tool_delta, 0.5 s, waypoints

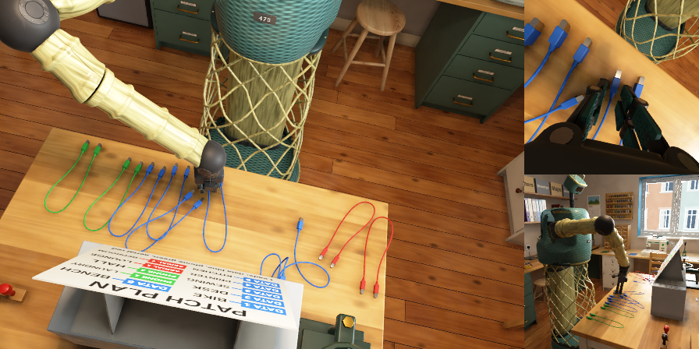R -34 1116 594, -2 98 19, 99 -1 13, 24. Base. Camera 1146, 10 86 49, 99 -12 0

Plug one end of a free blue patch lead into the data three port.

R499500509500500500500 B500500500
